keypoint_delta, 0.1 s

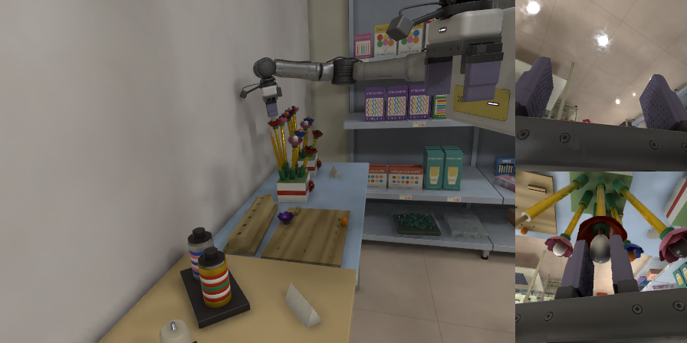R 44 173 1290, 11 99 -3, -5 3 100, 21. L 298 59 507, 0 100 0, -1 0 100, 94. Base. Camera 525, -3 30 95, 100 9 0

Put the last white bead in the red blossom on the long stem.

R501509500500500504500500495 L500500500 B500500500
